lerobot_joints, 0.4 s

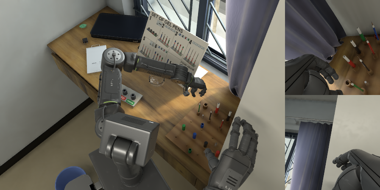R joints 55 143 14 123 -6 21 -153, 237 -121 1640, 53 74 -42, 65 -3 76, 81, tips 13 -10 103, 18 89 104, 3 90 105, -11 90 102, -24 88 86. L joints 104 67 -119 108 69 -41 36, 536 296 1061, -1 0 -100, -97 26 1, 19, tips 12 -23 105, 20 -55 106, 5 -55 105, -8 -33 55, -18 -33 50. Torso joints 843. Base. Camera 5 -276 2165, 22 53 -82, 87 -49 -8
{"right_j1.pos": 54.6, "right_j2.pos": 143.3, "right_j3.pos": 13.9, "right_j4.pos": 123.4, "right_j5.pos": -5.7, "right_j6.pos": 21.4, "right_j7.pos": -153.5, "right_grip.pos": 100, "right_thumb_x.pos": 12.6, "right_thumb_y.pos": -10.4, "right_thumb_z.pos": 103.3, "right_index_x.pos": 17.7, "right_index_y.pos": 89.0, "right_index_z.pos": 104.3, "right_middle_x.pos": 3.3, "right_middle_y.pos": 89.6, "right_middle_z.pos": 105.3, "right_ring_x.pos": -10.5, "right_ring_y.pos": 89.9, "right_ring_z.pos": 102.2, "right_little_x.pos": -23.7, "right_little_y.pos": 87.9, "right_little_z.pos": 85.8, "left_j1.pos": 104.1, "left_j2.pos": 67.4, "left_j3.pos": -119.2, "left_j4.pos": 107.5, "left_j5.pos": 69.2, "left_j6.pos": -40.9, "left_j7.pos": 35.9, "left_grip.pos": 24, "left_thumb_x.pos": 12.4, "left_thumb_y.pos": -23.1, "left_thumb_z.pos": 104.7, "left_index_x.pos": 19.8, "left_index_y.pos": -55.3, "left_index_z.pos": 105.7, "left_middle_x.pos": 5.3, "left_middle_y.pos": -55.0, "left_middle_z.pos": 104.9, "left_ring_x.pos": -8.4, "left_ring_y.pos": -33.5, "left_ring_z.pos": 55.1, "left_little_x.pos": -18.3, "left_little_y.pos": -32.8, "left_little_z.pos": 50.2, "t1.pos": 843.0, "forward.pos": 0.0, "left.pos": 0.0, "turn_left.pos": 0.0}

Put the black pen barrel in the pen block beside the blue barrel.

{"right_j1.pos": 54.2, "right_j2.pos": 143.3, "right_j3.pos": 14.2, "right_j4.pos": 122.7, "right_j5.pos": -5.6, "right_j6.pos": 21.7, "right_j7.pos": -153.5, "right_grip.pos": 100, "right_thumb_x.pos": 12.5, "right_thumb_y.pos": -10.3, "right_thumb_z.pos": 103.3, "right_index_x.pos": 17.8, "right_index_y.pos": 89.0, "right_index_z.pos": 104.3, "right_middle_x.pos": 3.3, "right_middle_y.pos": 89.6, "right_middle_z.pos": 105.3, "right_ring_x.pos": -10.6, "right_ring_y.pos": 89.9, "right_ring_z.pos": 102.2, "right_little_x.pos": -23.7, "right_little_y.pos": 87.8, "right_little_z.pos": 85.8, "left_j1.pos": 100.6, "left_j2.pos": 46.3, "left_j3.pos": -116.4, "left_j4.pos": 93.2, "left_j5.pos": 72.9, "left_j6.pos": -38.9, "left_j7.pos": 39.0, "left_grip.pos": 25, "left_thumb_x.pos": 12.7, "left_thumb_y.pos": -22.8, "left_thumb_z.pos": 103.9, "left_index_x.pos": 19.9, "left_index_y.pos": -55.1, "left_index_z.pos": 105.6, "left_middle_x.pos": 5.3, "left_middle_y.pos": -55.1, "left_middle_z.pos": 105.7, "left_ring_x.pos": -8.4, "left_ring_y.pos": -33.6, "left_ring_z.pos": 54.8, "left_little_x.pos": -18.1, "left_little_y.pos": -32.8, "left_little_z.pos": 50.3, "t1.pos": 840.2, "forward.pos": 0.1, "left.pos": 0.0, "turn_left.pos": 0.0}
